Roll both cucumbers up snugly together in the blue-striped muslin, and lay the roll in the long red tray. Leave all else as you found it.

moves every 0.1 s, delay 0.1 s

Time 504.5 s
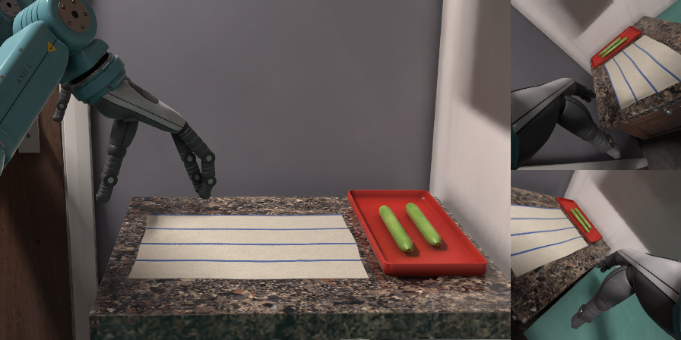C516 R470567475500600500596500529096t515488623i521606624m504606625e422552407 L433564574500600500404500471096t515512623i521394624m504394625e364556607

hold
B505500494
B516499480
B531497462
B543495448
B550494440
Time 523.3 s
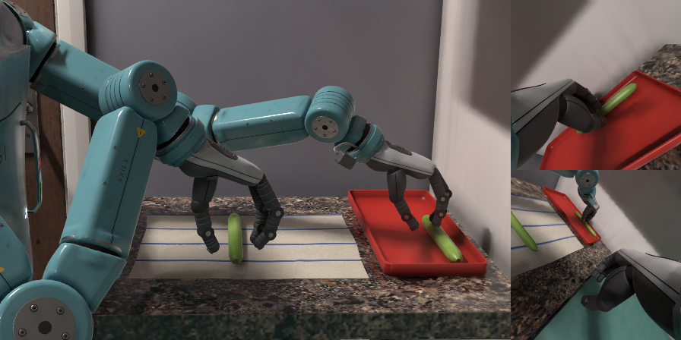C516 R494584480506600502596493528041t515519624i521575625m504574625e448588423 L565599542523597501403523494018t516463624i521430626m504429625e464568568

Lt500497500
Lt500496500
Lt500496500
Lt500500499i500503500m500501500
R500495500e498497502 L500495500t500496498i500506499m500504499e499496498
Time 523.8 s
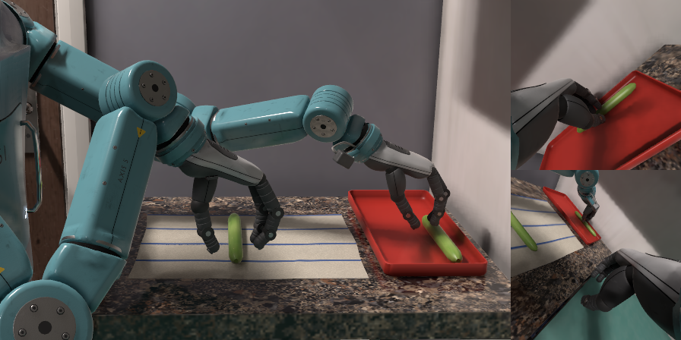C516 R494584480507600502596493528041t515519624i521575625m504574625e448588423 L564599542523597501403523494013t515458624i521430626m504429625e464569569

R500488500e496490504 L499487500t500499500i500505500m500505500e497489494
R499479500e495482504 L499478500i500505500m500505500e496480490
R499474500e496477505 L499473500t500500501i500504500m500504500e496475489
R500472500e497476506 L500472499i500506500m500505500e497473490
R500476500e496478504 L500477500i500505500m500505500e497474492
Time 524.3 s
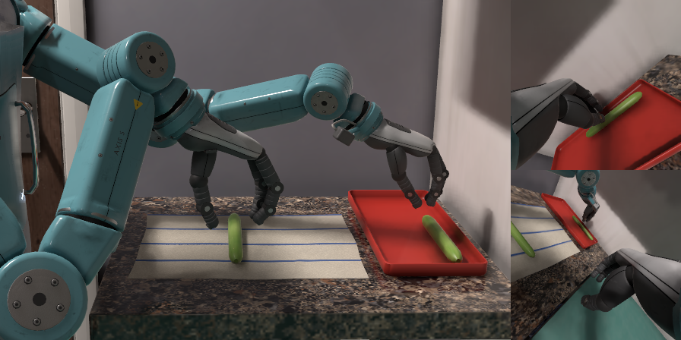C516 R494575480507600502596493528041t515519624i521575625m504574625e446582425 L564589541523597501403523494005t515457624i521438625m504436625e462562565

R500478500e495479502 L500479500i500505500m500505500e497475492
R500480500e494479501 L500480501i500506500m500505500e497475493
R500479500e494479502 L500480500i500506500m500505500e497474493
R500481500e493480502 L500481500i500506500m500505500e497474492
R501486500e490482501 L501486500m500505500e497474492
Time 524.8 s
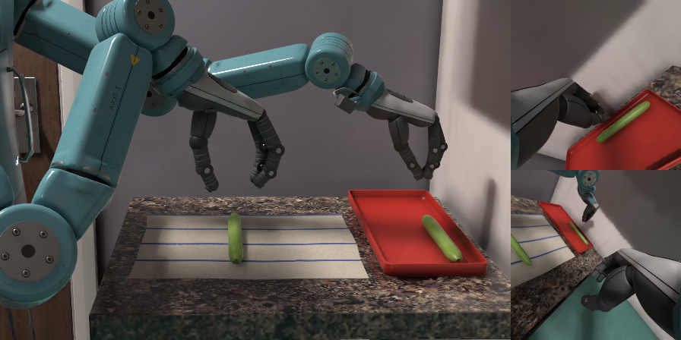C516 R494563480506600502596493528041t515519624i521575625m504574625e444570427 L564578542522597501403522494000t515457625i521446626m504444625e461548561

R501494500e492490501 Lt500500499m500503500e498484493
Lt501495498i499505498m500501499
hold
Lt501494499
hold
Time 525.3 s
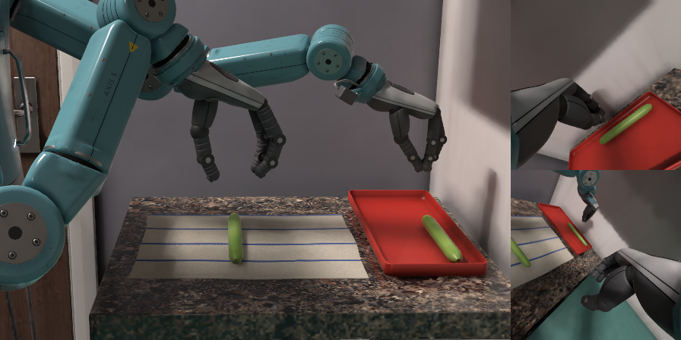C516 R494561480506600502596493528041t515519624i521575625m504574625e441566428 L565576542522597501403522494000t515458624i521448626m504447624e460541559

hold
R500501500 L500502500
R500507500e500508502 L500508500e500509498
R500515500e501518504 L500517500t501496498e501520497
R500523500e501525504 L500524500500500501500e501528497
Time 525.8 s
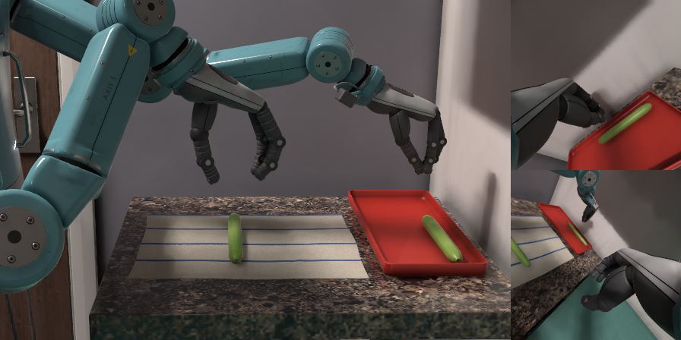C516 R494562480507600502596493528041t515519624i521575625m504574625e441567428 L564577542523597501403523494000t515457625i521448626m504447624e460542559

R501528500e499528502 L501528500i500504498e501530498
R501527500e499527502 L501526500t501497499i500504499e501530499
R500524500500500500500e501526502 L500524500e501530499
R500522500e503524503 L500522500i500504499e501530499
R500521500e504524503 L500522500e501530499
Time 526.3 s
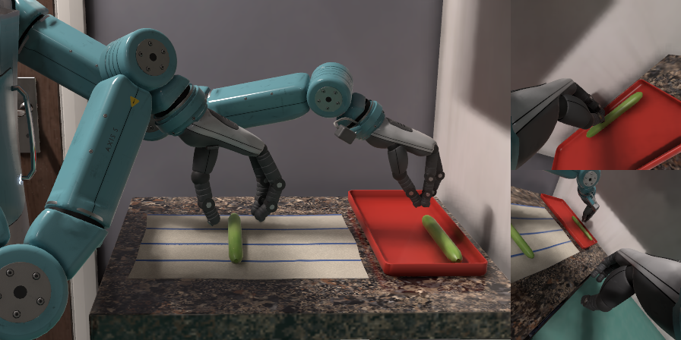C516 R494575480506600502596493528041t515519624i521575625m504574625e441580429 L565590542522598501403522494000t515457624i521448626m504447624e460558558

R500521500e504524504 L500520500e501530499
R500519500e504524505 L500518500e501530499
R499514500e507523507 L500513500e502529499
Re507514506 Li500503499e501518498
hold
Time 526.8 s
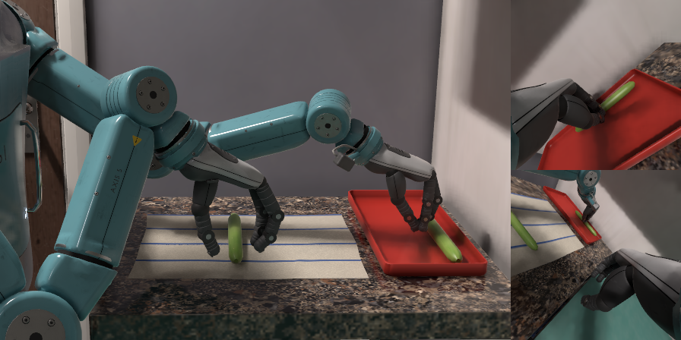C516 R494586480506600502596493528041t515519624i521575625m504574625e443593431 L565601542522598501403522494000t515458624i522448626m504447624e461573557

L499498499500500499500
hold
L500502500
hold
L502500500t500498499i499502499m500499500
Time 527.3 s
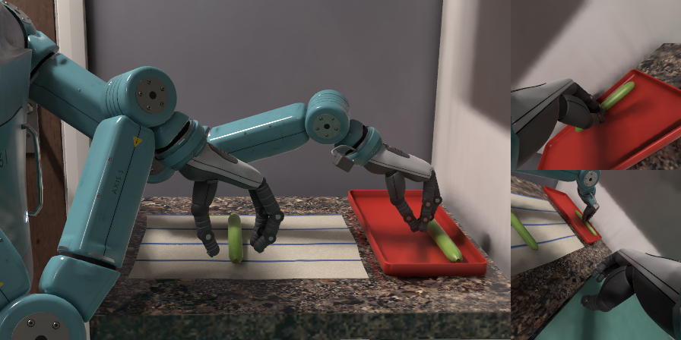C516 R494586480506600502596493528041t515519624i521575625m504574625e444594432 L564600541522597501403522494000t515458624i522448626m504447624e461575557

L505499500t500506500i500494500m500493501
L509498500t500516500i501485501m500486501e508489503
L510498500t500521500i501481500m500486500e509486504
L510497501500499500500t500516500i500485499m500488500e509485503
L510497500t500508500i499492499e510485501
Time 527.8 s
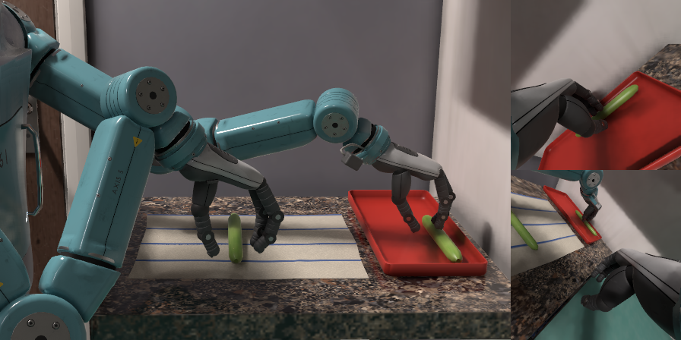C516 R494586480506600502596493528041t515519624i521575625m504574625e444594432 L568599541522597501403522494026t514474624i523433626m504433625e464571557

L511499500i499497500e509484501
L511501501t501500500i499500500e509484500
L509502501500499500500e507486500
L505505500e504491500
L503507500e502495501
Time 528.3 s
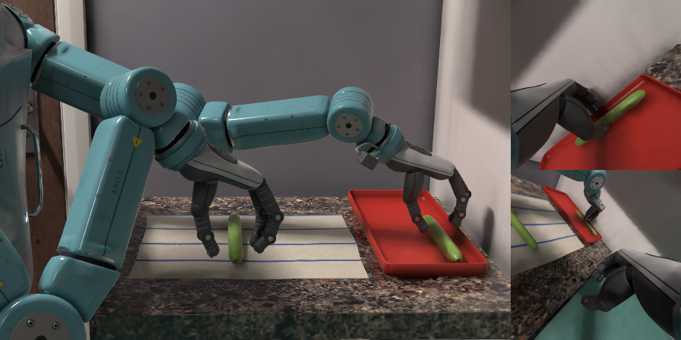C516 R494586480506600502596493528041t515519624i521575625m504574625e444594432 L573600542522598502403522493035t515478624i521428625m504428625e468563558

L501508500e501498501
L501509500e501499501
L501509500e501498501
L500507501
L500503500
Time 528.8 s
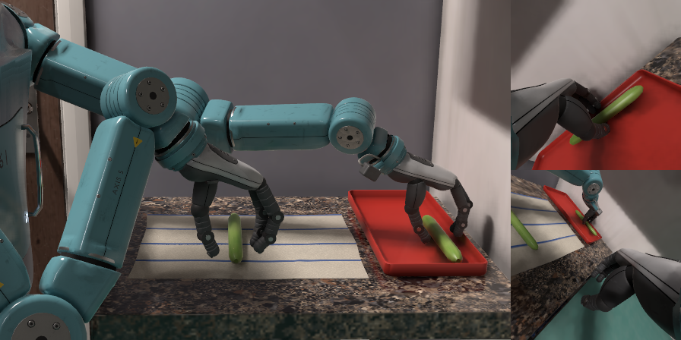C516 R494586480506600502596493528041t515519624i521575625m504574625e444594432 L574604542522598502403522493035t515478624i521429625m504428625e469561558

hold
hold
L500501500
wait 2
Lt500496500i500505500m500504500
L500502500m500505500
Lt500496500i500505500m500505500
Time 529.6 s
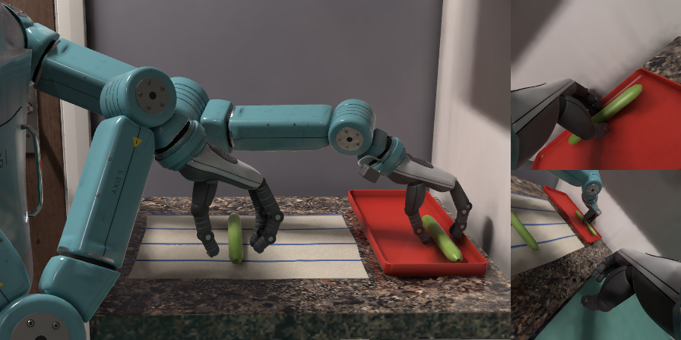C516 R494586480506600502596493528041t515519624i521575625m504574625e444594432 L574604542522598502403522493030t515476624i521431625m504430625e469561558

L500502500t500497500i500505500m500505500
Lt500497500i500505500m500505500
L500503500t500497500i500505500m500505500e501498503
Lt500497500i500506500m500505500e501498504
Lt500499500i500502500m500501500
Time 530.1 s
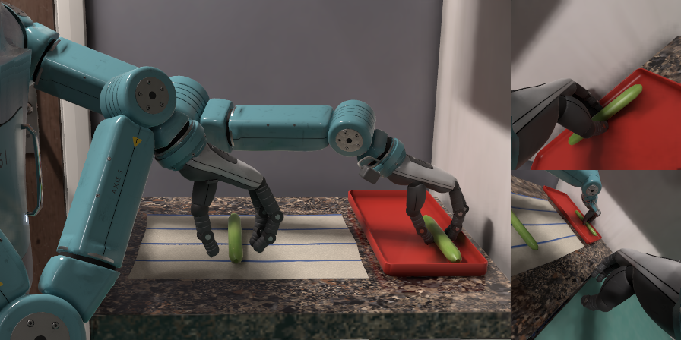C516 R494586480506600502596493528041t515519624i521575625m504574625e444594432 L574604542522597502403522493020t515472624i521438626m504437626e469561558

Lt501494499i500504499m500501499
L500501501t501489497i500507497m500503498
L498495501t501488497
L495490500t501487497i499509497m501505499
L489487499m501505498
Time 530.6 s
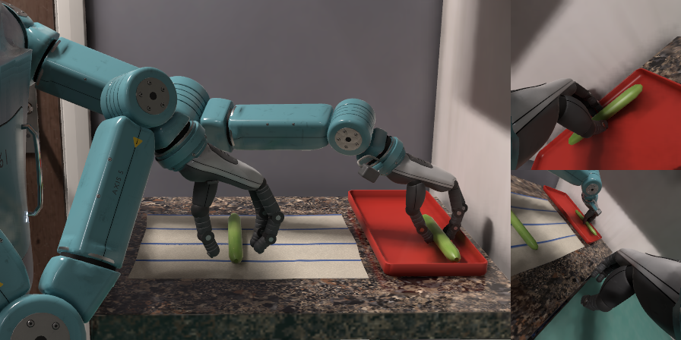C516 R494586480506600502596493528041t515519624i521575625m504574625e444594432 L573603542522598502403522493017t515471624i521439625m504438625e469561560

L483489499
L481493500m500505498
L484495500
L491497499
L497499500
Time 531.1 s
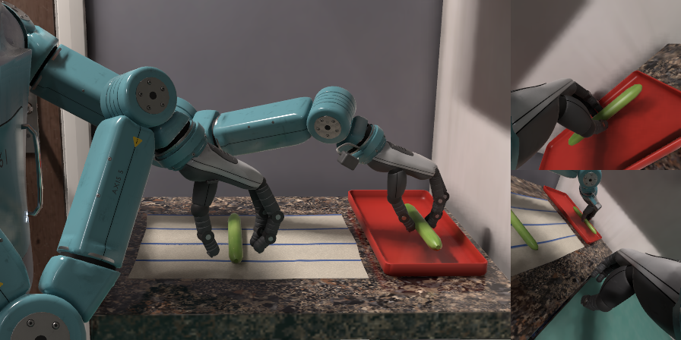C516 R494586480506600502596493528041t515519624i521575625m504574625e444594432 L565599542522597502403522493016t515471624i521439625m504439625e464570566

L500500500
hold
hold
R500498500 L500497500
R500492500e497493502 L500490500e498493495
R499483500500500499500e495484502 L500482500e496483491
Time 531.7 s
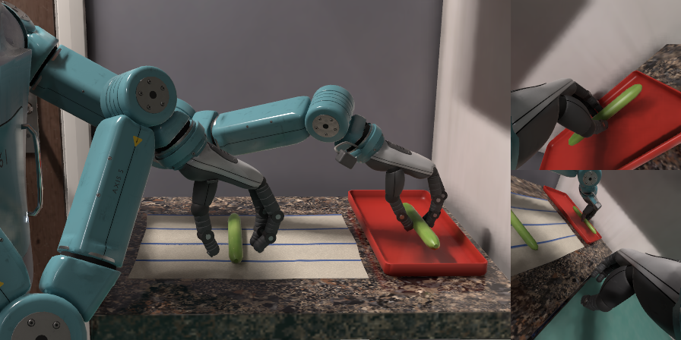C516 R494585480506600502596493528041t515519624i521575625m504574625e444594432 L565598542522598502403522493016t515471624i521439625m504439625e464571566

R499476500e495477503 L499475499e496475490
R499472500e498475504 L499472499e497473491
R500475500e498476503 L500475500e497474493
R500479500e496478501 L500479500e497475494
R500480500e495479500 L500480501e497475495
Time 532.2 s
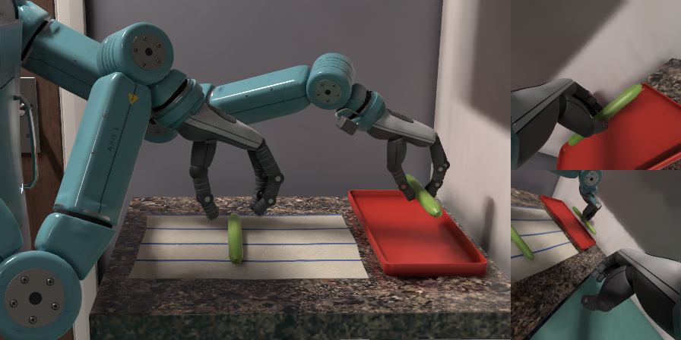C516 R494573480507600502596493528041t515519624i521575625m504574625e443583434 L565586541522597502403522493016t515471624i521439625m504439625e462559562

R500480500e496478501 L500479500e497474494
R500480500e496478501 L500480500e497474494
R500481500e495478501 L500481500e497474494
R501484500e493480500 L500485500e497474494
R501491500e492486499 L500492499e498480494
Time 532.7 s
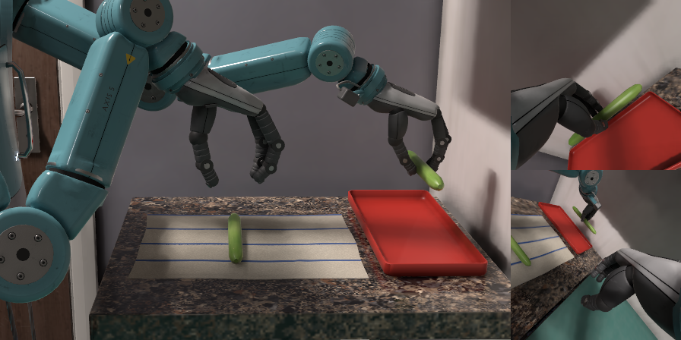C516 R494562480507600502596493528041t515519624i521575625m504574625e441572434 L565575542522598502403522493016t515471624i521439625m504439625e461545559

Le499491496
hold
L501500501
R500499500
hold
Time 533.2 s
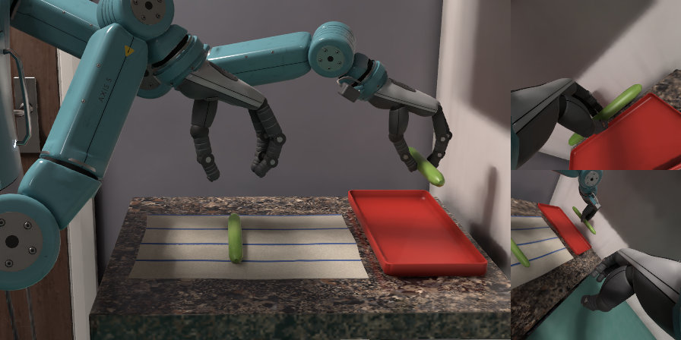C516 R494561480507600502596493528041t515519624i521575625m504574625e439569434 L565575541522598502403522493016t515471624i521439625m504439625e460540557

R499500501500500501500 L498499500
R497503502 L490501500
R494507504500501501500e498501494 L478504500500500502500e487524514
R490512507500502500500e497501489 L464507501e480532525
R488515509500502501500e496501488 L454508500500500503500e476533534
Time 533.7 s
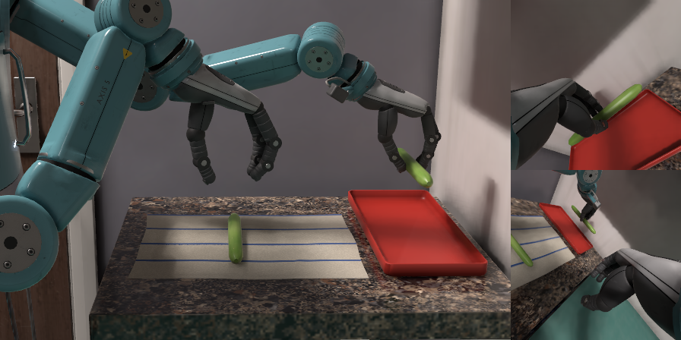C516 R492563481506600502596494527041t515519624i521575625m504574625e438569433 L559575542521598502403521493016t515471624i521439625m504439625e458546560

R486518510500502501500e495502490 L448510500499501504500e474528539
R486518510500502501500e492504495 L446511499499501504500e474523537
R486518510500502502500 L445512499499501504500e470525524
R486518510500502502500 L445511500500500505500e468525514
R486519510499502501500 L446510500500500505500
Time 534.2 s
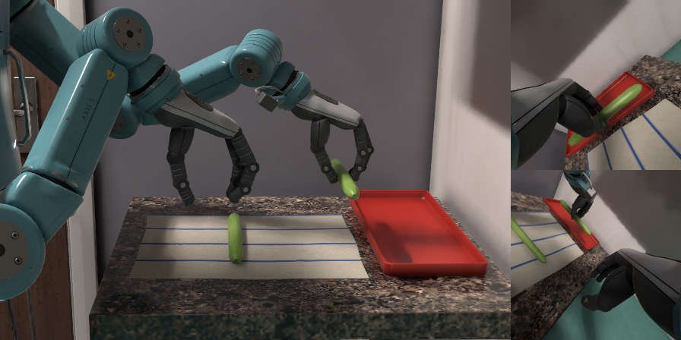C516 R485572486504600502597496524041t515519624i521575625m504574625e435571430 L532581542516599501402516494016t515471624i521439625m504439625e444561576

R486518511500502501500 L447510501500500504500
R486518511500502501500 L447511501499500504500
R486518510500503502500 L446511501499500504500
R486519510 L446510500500501505500
R486519510500502501500 L447510500500501505500
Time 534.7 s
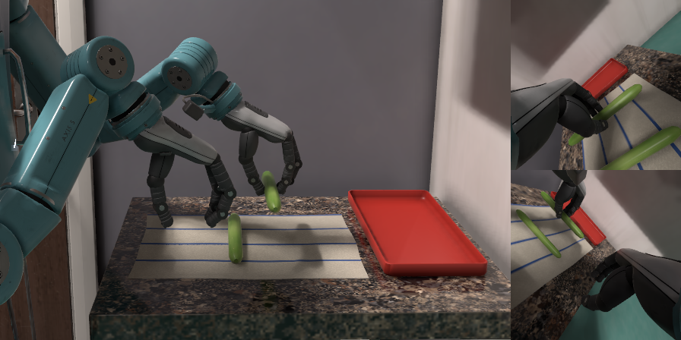C516 R478582492501600501598498519041t515519624i521575625m504574625e428575432 L504586542510600500401510494016t515471624i521439625m504439625e426571583

R487517510499502501500 L451511500500500504500
R487516509499502501500 L456514501500500503500e468506512
R487516509500502501500 L466522500500500503500e470504511
R488516509500502501500 L477529500e473503509
R490513507500502501500 L489530500
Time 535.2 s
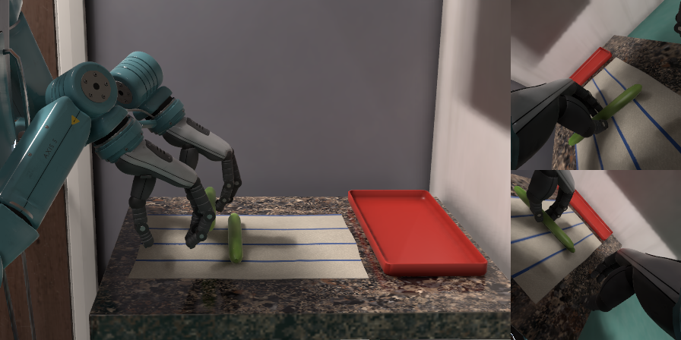C516 R471591497500600500599500516041t515519624i521575625m504574625e421578434 L482595542504600500400504494016t515471624i521439625m504439625e409575589

R493509505500501501500 L497526500500500501500
L500519500
R499502501 L500513500
L500506500
L500502500
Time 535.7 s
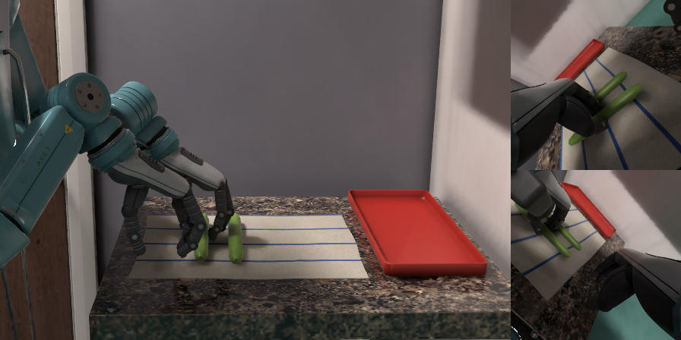C516 R469594499499600500599501515041t515519624i521575625m504574625e418579435 L480605543503600500400503494016t515471624i521439625m504439625e402576590

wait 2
Lt500491497i500506498m500503499
Lt500497500i500502500m500501500
Lt500501500i500499500m500499500
Lt500501500i500499500m500499500
Lt500502500i500498500m500498500
Lt500502500i500497500m500497500
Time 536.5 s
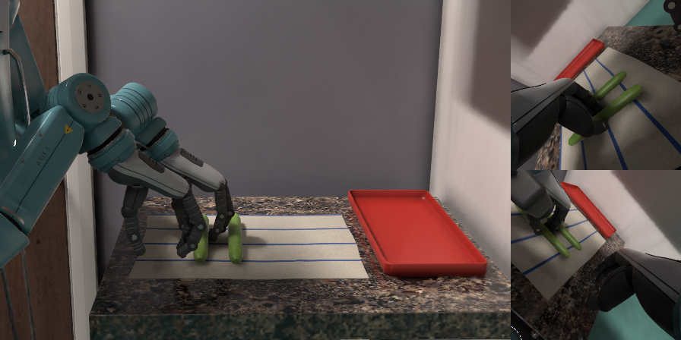C516 R469594498499600500599501515041t515519624i521575625m504574625e418579435 L480605543503600500400503494020t515473624i521438626m504437625e402576590

Lt500506500i500492500m500493500
Lt500509500i500489500m500489500
Lt500506500
hold
Lt500501500
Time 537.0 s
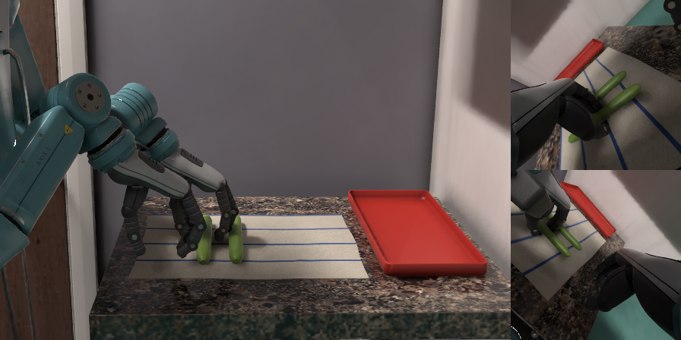C516 R469594498499600500599501515041t515519624i521575625m504574625e418579435 L480605543503600500400503494036t515479624i521428626m504428626e402576590

Lm500498500
hold
hold
L500500500
hold
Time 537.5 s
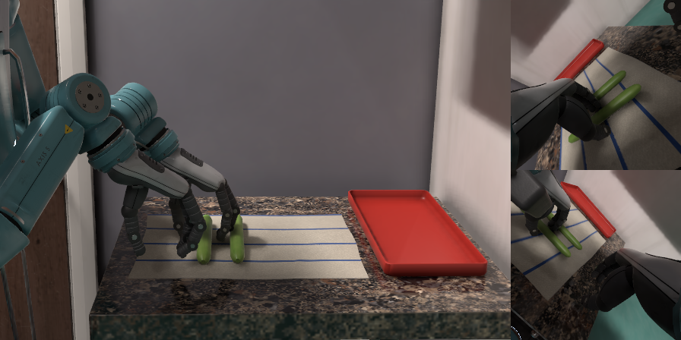C516 R469594498499600500599501515041t515519624i521575625m504574625e418579435 L480605543503600500400504494041t515481624i521426626m504425625e402576590

L500498500
L500493500
L501486500
L500479500m500501500
L500476500
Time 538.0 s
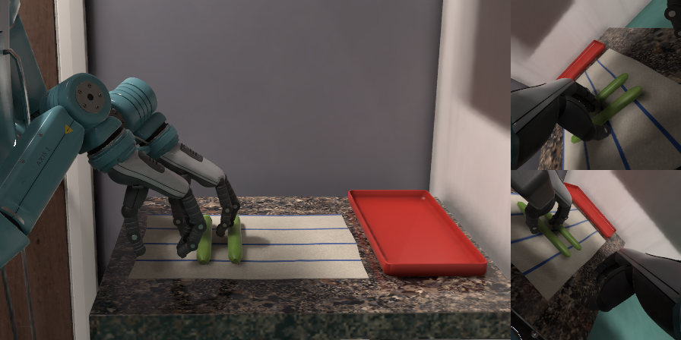C516 R469594498499600500599501515041t515519624i521575625m504574625e418579435 L480602543503600500400503494041t515481624i521426626m504424625e403576590

L500479500
L500485500
L500492500
hold
hold
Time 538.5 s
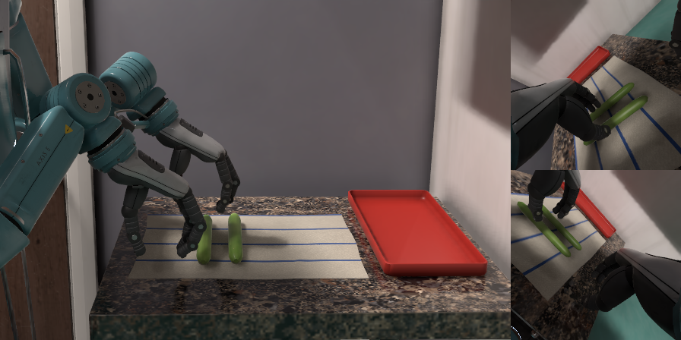C516 R469594498499600500599501515041t515519624i521575625m504574625e418579435 L480594542503600500400503494041t515481624i521426626m504425625e407576589

hold
L500500501
L499499503498501500500e493503496
L498498506497501500500e484506490
L496499511496501500500e477509484
L494501518497501500500e471509480
L490504527498500501500e466509477
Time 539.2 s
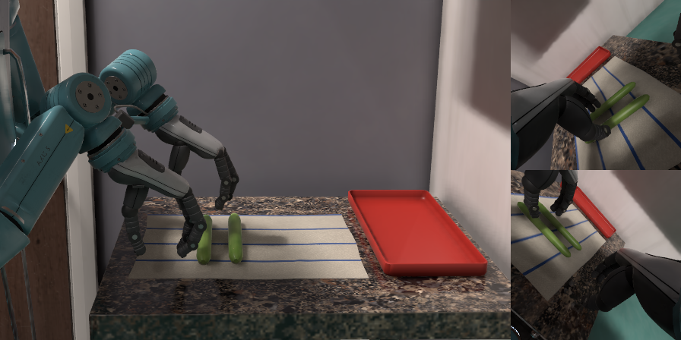C516 R469594499499600500599501515041t515519624i521575625m504574625e418579435 L479593545503600496400503496041t515481624i521426626m504425625e402578586

L486507534499498501500e463506475
L481511539501497501500e461504476
L477512540503496502500e463501477
L476512538504496502500e468499480
L478510531504497502500e475498484
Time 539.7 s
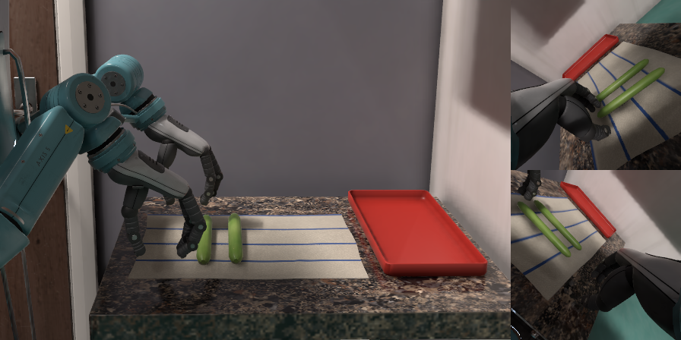C516 R469594498499600500599501515041t515519624i521575625m504574625e418579435 L471597562501600495400501492041t515481624i521426626m504425625e383580574

L484507521503498502500e484498489
L492504510e493499494
Le498499498
L500500500
hold
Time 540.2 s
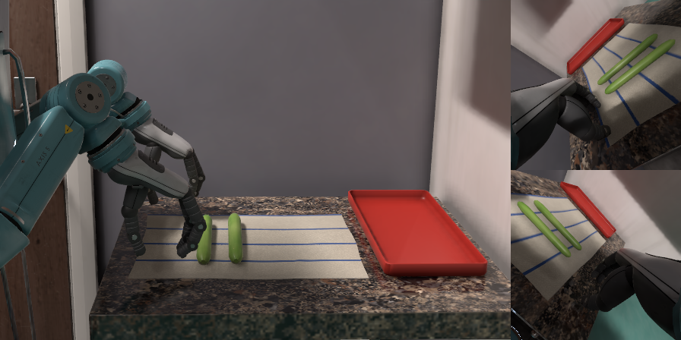C516 R469594498499600500599501515041t515519624i521575625m504574625e418579435 L465600572499600499401499489041t515481624i521426626m504425625e375580569

hold
R498504508 L500502500501500500500e499500504
R496508517 L499504500e497499508
R494513528 L499506500e496498510
R493515533 L499506500e496497510
R493516528 L499507500e496496510
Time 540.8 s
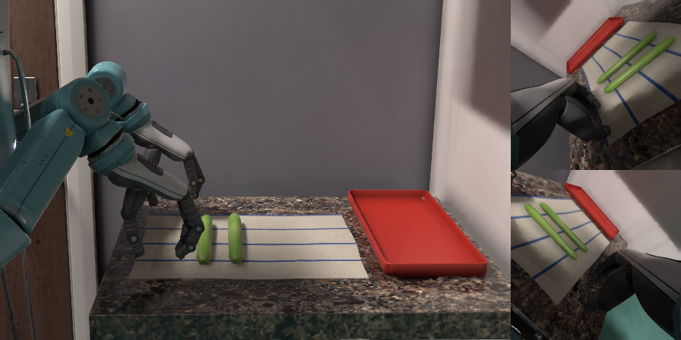C516 R468597505499600500599501515041t515519624i521575625m504574625e418579440 L464601572499600500401499489041t515481624i521426626m504425625e374579572

R495514519 L499508500e496496510
R497513509 L500509499500500500500e496497510
R499513504 L500510500e497497509
R500513501 L500510500e497498505
R500512500 L499508500
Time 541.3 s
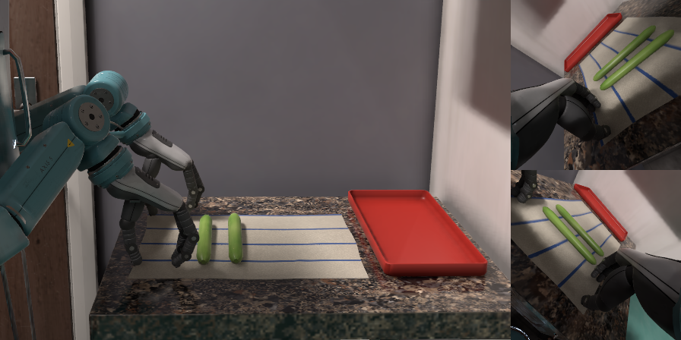C516 R465604514499600500599501515041t515519624i521575625m504574625e416580445 L464606572499600500401499489041t515481624i521426626m504425625e372578577

R500507500 L499506500
Li500499500
hold
R500504499
Rm500501501 Li501498500m500499500
Rt500506500i500496500m500496500 Lt500495500i500505500m500505500
Rt500505500
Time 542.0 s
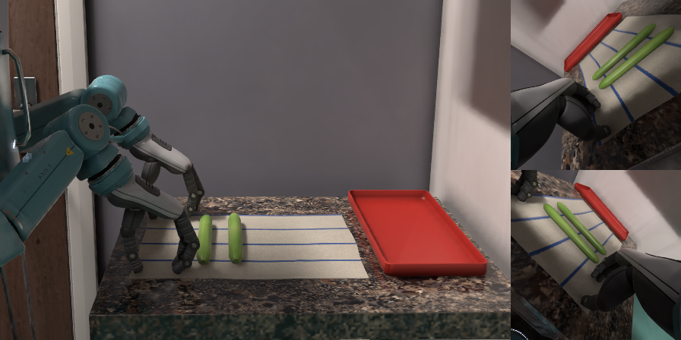C516 R466607514500600501599500515041t515519624i521574625m504574625e415580445 L464607572500600500401500489040t515481624i521426625m504425625e371577577

Rt500505500i500496500m500496500 Lt500495500
Rt500504500i500496500m500496500 Lt500495500i500505500m500505500
Rt500504500i500496500m500496500 Li500505500m500505500
Rt500504500i500496500m500496500 Lt500495500i500505500
Rt500504500i500496500m500496500 Lt501495500i500505500m500505500
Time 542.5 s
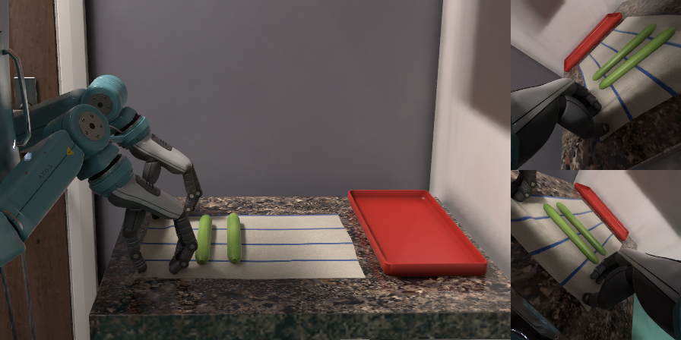C516 R466607514500600501599500515030t515524624i521569625m504568625e415580445 L464607572500600500401500489029t515476625i521432625m504433625e371577577

Rt500504500i500496500m500496500 Lt501495500i500505500m500505500
Rt500504500i500496500m500496500 Lt501495500i500505500m500505500
Rt500505500i500496500m500496500 Lt500494500i500505500m500505500
Ri500496500m500496500 Lt500494500i500505500m500505500
Rt500505500i500496500m500496500 Lt500493500i500505500m500505500
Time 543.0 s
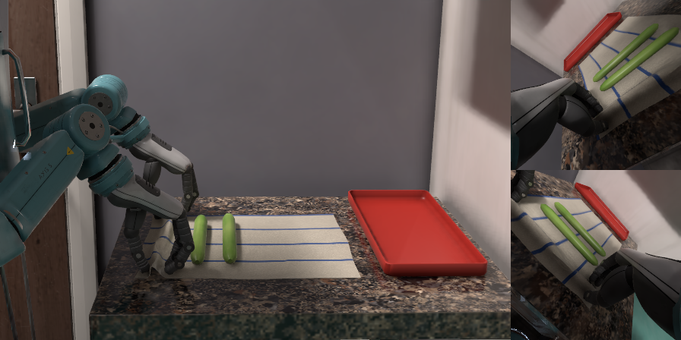C516 R465607514499600501599501515019t515529624i521563625m504563625e415580445 L464607572499600500401499489017t515472625i521439625m504440625e371577578

Rt500505500i500496500m500496500 Lt500493499i500505500m500505500
Rt500505500i500496500m500496500 Lt501492499i500505500m500505500
Rt500506500i500496500m500496500 Lt501492499i500506500m500505500
Rt500506500i500496500m500495500 Li500505500m500505500
Rt501507499i500495500m500495500 Lt500495500i500506499m500505500
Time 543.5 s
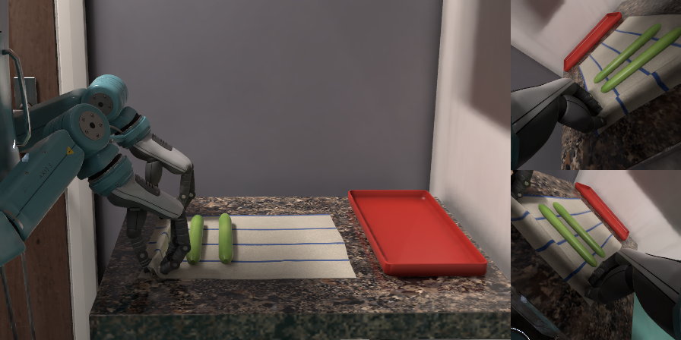C516 R465607514499600501599501515009t515534625i521558625m504557625e415580445 L464607572499600500401499489001t515463624i521447626m504448625e371577578

Rt501507499i500495500m500495500 Lt500495500i500501500m500505500
Rt501507499i500495500m500495500 Lt500494498i500506498m500502499
Rt500505500i500495499m500495500 Lt502480493i498516494m501507497
Rt500501500i500494499m500495500 Lt503469486i497524489m501511494
Rt501514495i499490496m500496497 Lt504466483i498526487m501512493
